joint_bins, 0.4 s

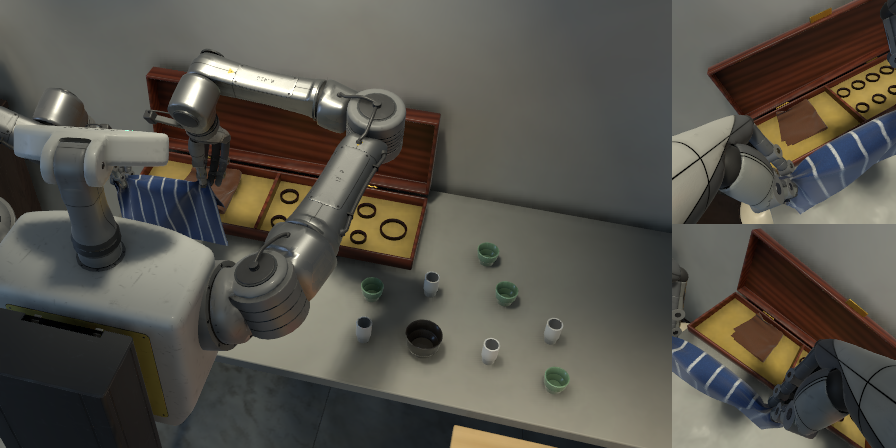R joints 91 35 -70 103 -103 91 -94, 501 37 257, -30 0 -95, 95 1 -30, 0, tips 17 43 134, 26 53 135, 7 54 135, -11 52 132. L joints 106 82 -125 142 51 -41 100, 499 223 210, -22 -23 -95, -97 3 22, 0, tips 17 -43 134, 26 -56 136, 4 -51 135, -11 -51 131. Torso joints 741. Base. Camera -617 -496 1382, 68 16 -72, 24 -97 2

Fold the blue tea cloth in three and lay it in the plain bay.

126 126 124 119 120 122 121 0 128 128 128 128 128 128 128 128 128 128 128 128 152 108 127 115 170 106 104 0 128 128 128 128 128 128 128 128 128 128 128 128 128 128 128 128
